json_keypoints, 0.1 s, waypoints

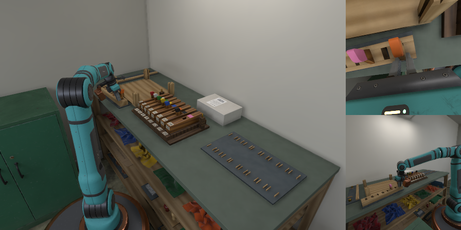R 395 531 919, 24 3 -97, 12 -99 0, 14. Base. Camera -12 -847 1610, 45 73 -51, 85 -53 -1
{"arm": {"points": [365.3, 526.6, 1035.1, 392.6, 547.2, 918.9, 396.5, 513.8, 918.7]}, "base": [0.0, 0.0, 0.000]}

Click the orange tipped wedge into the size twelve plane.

{"arm": {"points": [367.5, 527.3, 1024.8, 395.2, 540.7, 908.4, 397.5, 520.9, 908.4]}, "base": [0.0, -0.2, 0.000]}
